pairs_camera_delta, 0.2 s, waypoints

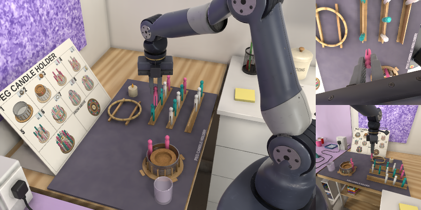R -8 -51 1055, 0 79 61, 100 -1 1, 13. Base. Camera 1567, -1 -80 -60

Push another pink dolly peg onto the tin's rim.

position x=-4 y=+31 z=-41 rotation rx=-0.4 ry=-5.3 rz=-4.1 grip=-3 | base forward=+0 left=+0 turn_left=+0.0
